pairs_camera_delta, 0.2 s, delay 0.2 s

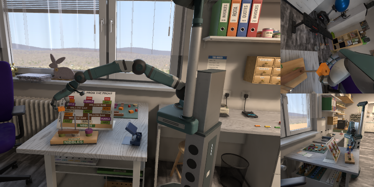R -498 89 1119, -24 82 52, -85 9 -52, 33, tips 15 22 124, 24 70 125, 6 70 125. Base. Camera 1341, 4 -97 -23

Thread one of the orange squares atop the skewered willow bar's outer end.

position x=-1 y=+9 z=-1 rotation rx=-0.1 ry=-0.4 rz=-0.1 grip=-15 thumb thumb_x=+2 thumb_y=+16 thumb_z=-3 index index_x=-1 index_y=-9 index_z=-2 middle middle_x=-1 middle_y=-8 middle_z=-3 | base forward=+0 left=+0 turn_left=+0.0
